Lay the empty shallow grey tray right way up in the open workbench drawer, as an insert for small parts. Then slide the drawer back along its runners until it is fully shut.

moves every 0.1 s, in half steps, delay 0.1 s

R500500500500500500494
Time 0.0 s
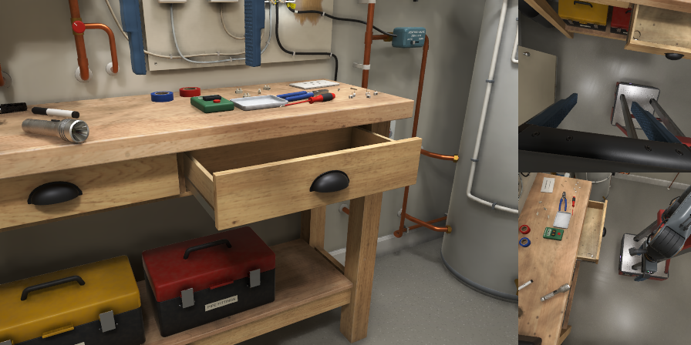C522 R484517375500600500590500543128e586424364

R501502512500504500500
R503504532500510502500
R506506558502518502500
R509508582502524502500
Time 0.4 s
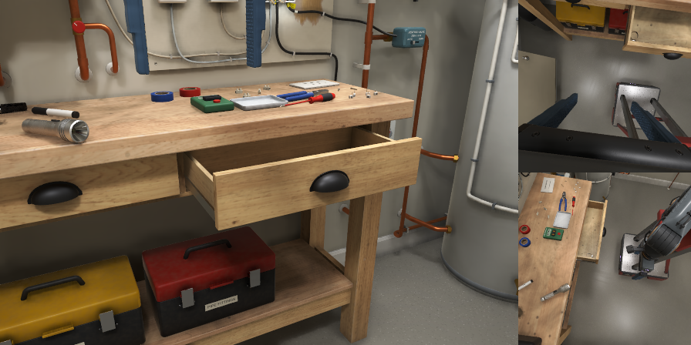C522 R484518378500600500591500541127e586424365

R509512600504530501500
R511514610504534501500
R512514612504534501500
R514512612504534501500
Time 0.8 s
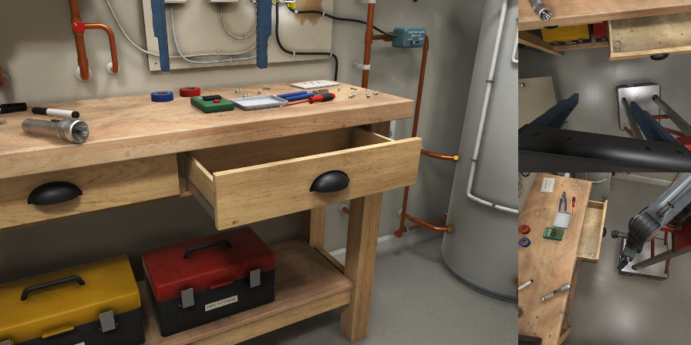C522 R486520400499600502598500518122e585425369

R514512612506534499500
R511514610506534499500
R512514612506534499500
R513512610506532501500
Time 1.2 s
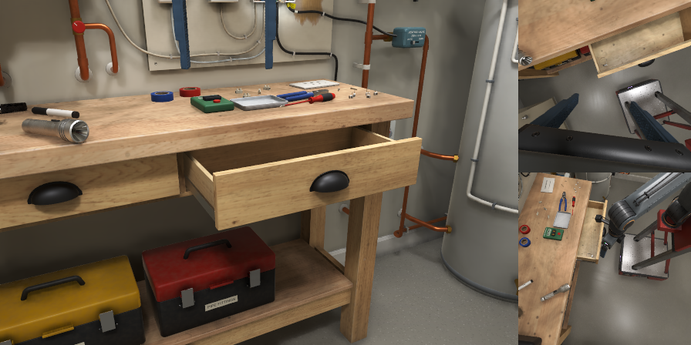C522 R489523423501600505600500493122e581427376

R511514610506532499500
R514516612506534499500
R514516612506534499500
R513514610506534499500
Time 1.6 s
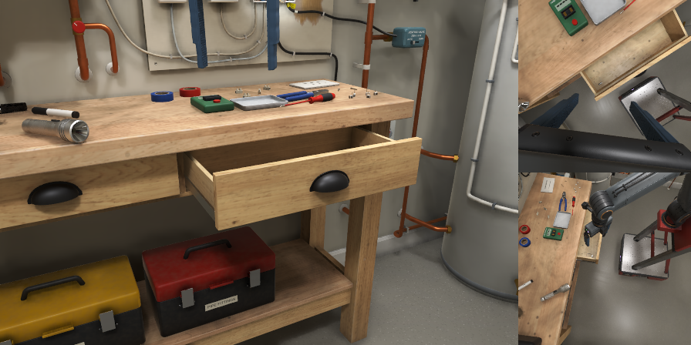C522 R491526446503600508595500469122e576430385

R511518610504534499500
R513518608504534499500
R513518610506534499500
R513518608505532497500
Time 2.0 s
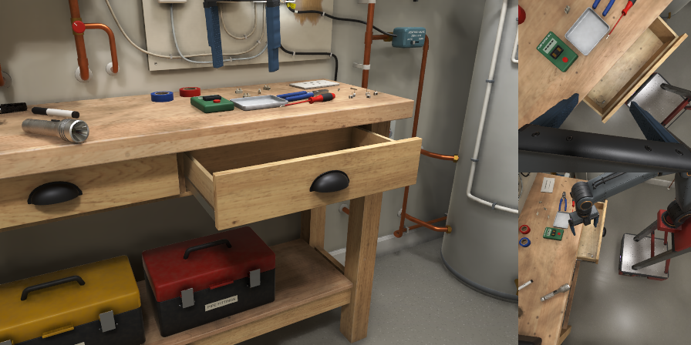C522 R494529469506599509585500447122e570436396

R513522610503532497500
R513522608503532497500
R513524608503534497500
R515526607505534497500
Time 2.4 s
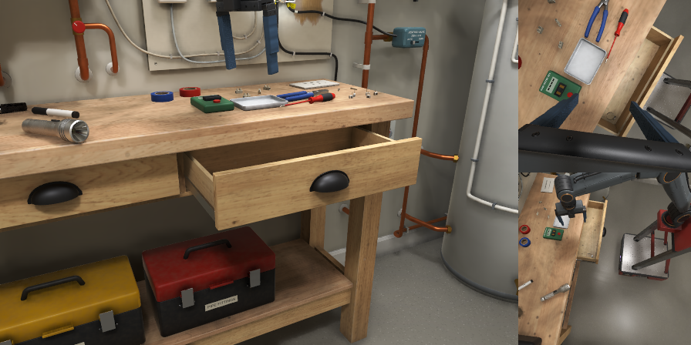C522 R496534491510599509570499428122e564447410

R514530605505532497500
R513530597503530497500
R510530584502526498500
R508526564502520500500
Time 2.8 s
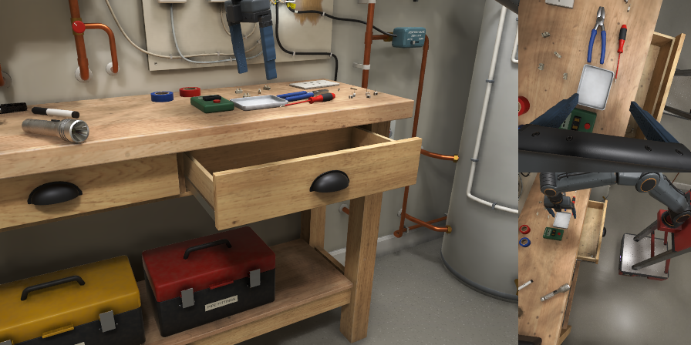C522 R499540512514599508551499414122e558463425

R504518540504512499500
R503510524502506500500
R501504512502502500500
hold
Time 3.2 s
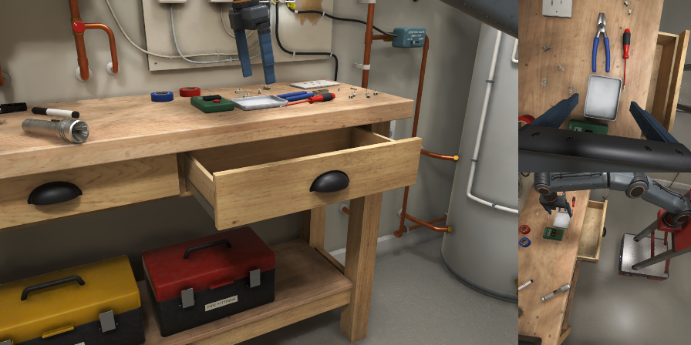C522 R500543520515599507544500410122e556475433

hold
hold
R500502500
R500518500
R500536502500502500500
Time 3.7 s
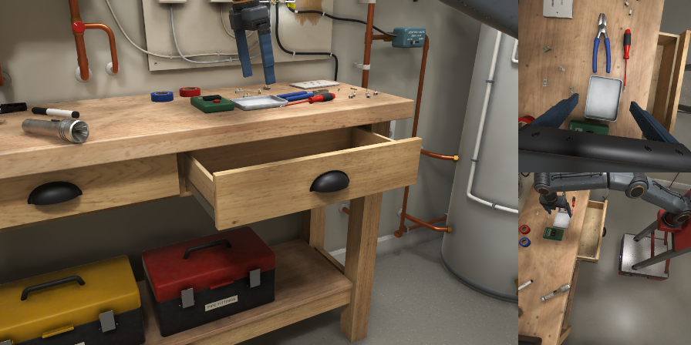C522 R500543520516598508544500410122e555475433

R500554502
R500564500
R502556498
R500538500
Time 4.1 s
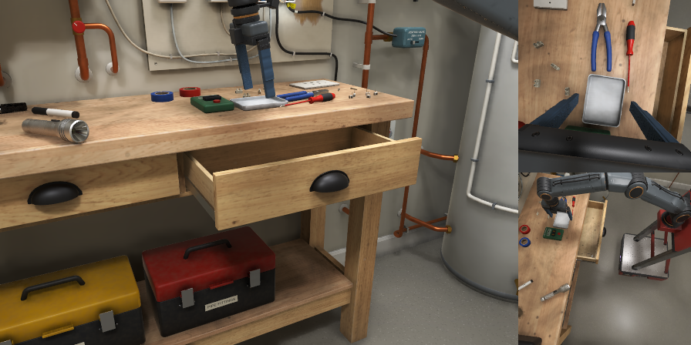C522 R500553521516598508543500410122e555476434

R500518500
R500508500
hold
hold
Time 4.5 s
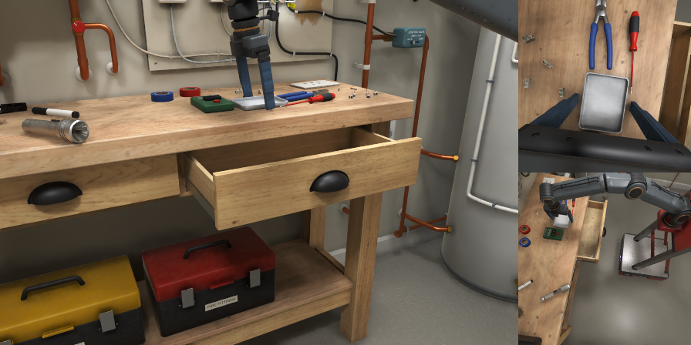C522 R500559520516598508543500410122e555477434

R500500500500500500473
hold
hold
hold
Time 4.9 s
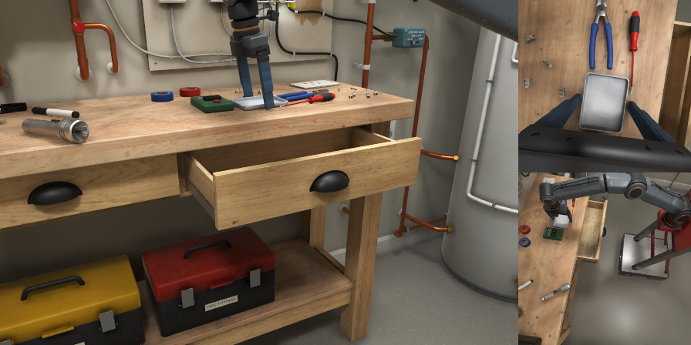C522 R500559521516598508543500410103e555477434

hold
hold
R502500500500500500494
hold
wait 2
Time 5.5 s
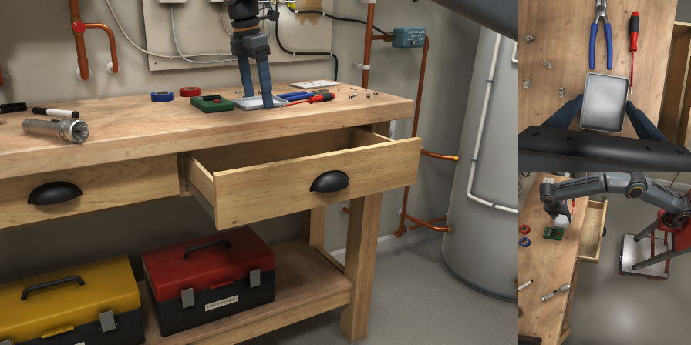C522 R500559521516598508543500410100e555477434

R498480500498496500500
R500458500498492500500
R505434495500486500500
R508424488500478500500
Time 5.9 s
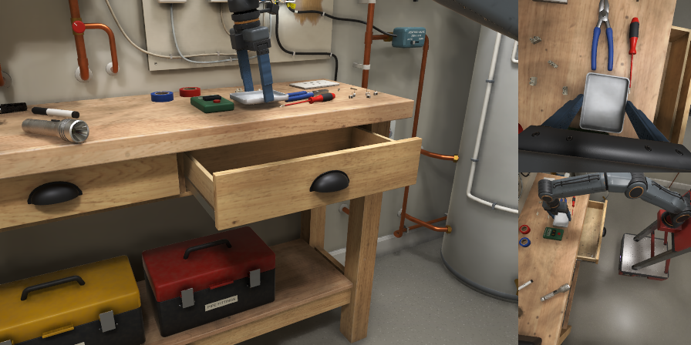C522 R500553521515599508547500412100e555476434

R515434476498470502500
R523460466497466503500
R528478459497464505500
R526486458495462503500
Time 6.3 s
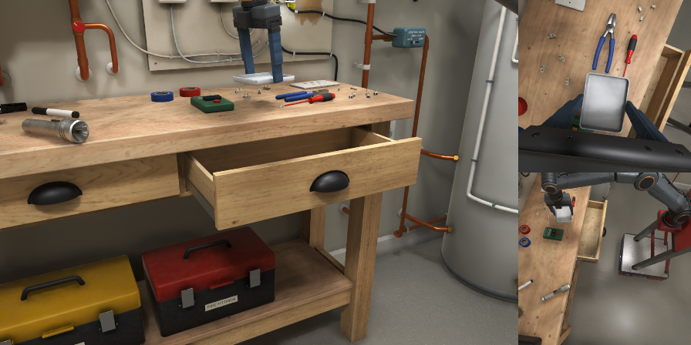C522 R504542515512599510565500424100e560464428

R528490457495462503500
R530496457495462503500
R531498454495462503500
R530500457495462503500
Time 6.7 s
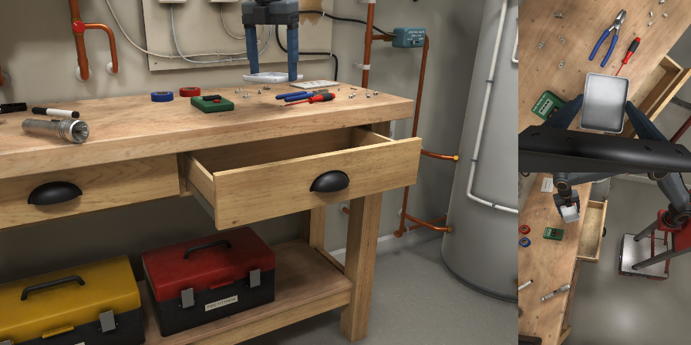C522 R510540506506599509584500445100e568451420

R530500457494462501500
R532500456494462501500
R532502456494462501500
R530504457492462502500
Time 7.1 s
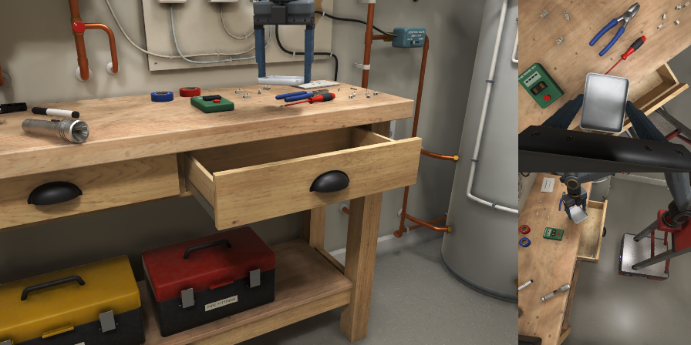C522 R516541497502600507596500470100e575442413

R529506455492462502500
R530508457492464500500
R532508456492464500500
R530512459492462500500
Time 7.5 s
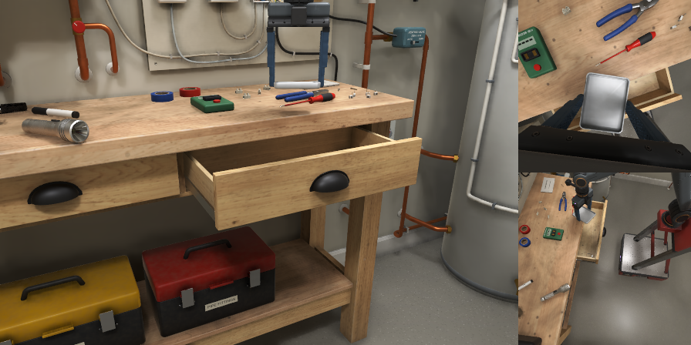C522 R522542488500600502600500497100e580437407

R532514458491462498500
R530516459489464498500
R529522463487464497500
R526528468487466497500
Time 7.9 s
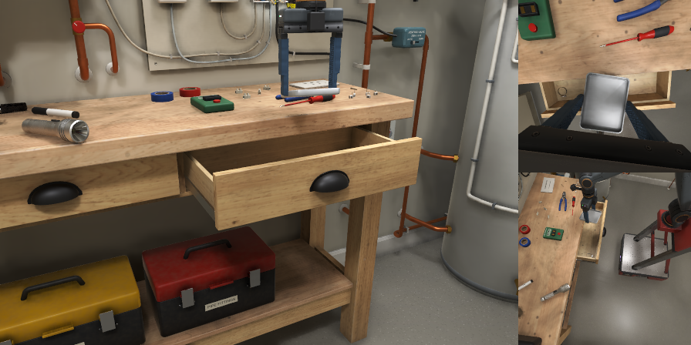C522 R528545480501600496598500521100e584434404

R519532475489474496500
R515528483491482496500
R509520492493490495500
R503512497497494497500
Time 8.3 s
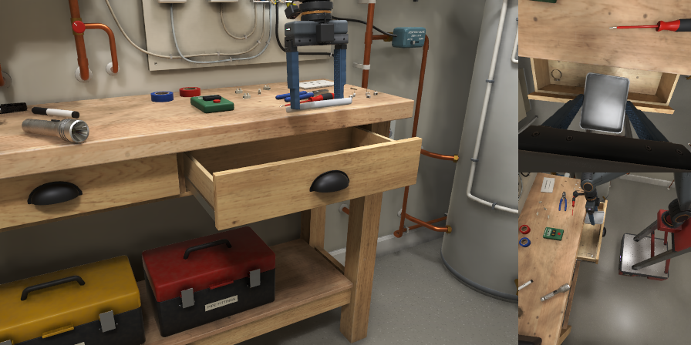C522 R533552475505599488591500541100e583435405

R502504498
hold
hold
hold
R500518500498500502500
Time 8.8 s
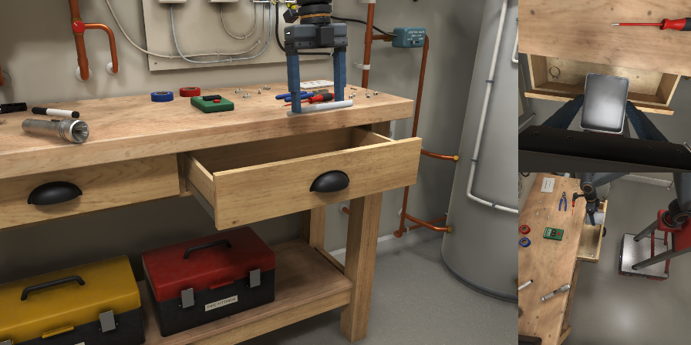C522 R533553474507599488591499542100e582436406

R500540500
R498562498500498502500
R498572498
R495574503
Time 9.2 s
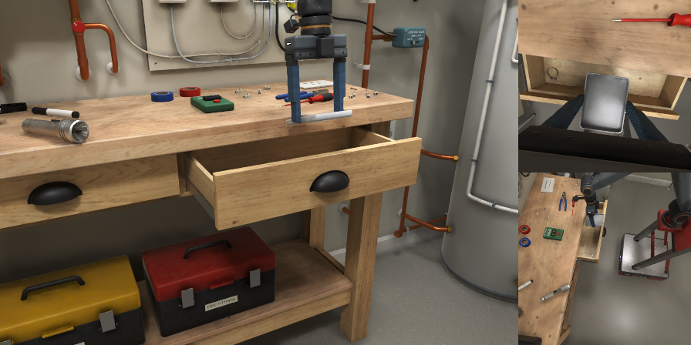C522 R533560474506599487590500543100e581438409

R491566514
R485554526502498502500
R483546536505498503500
R485542534511500506500
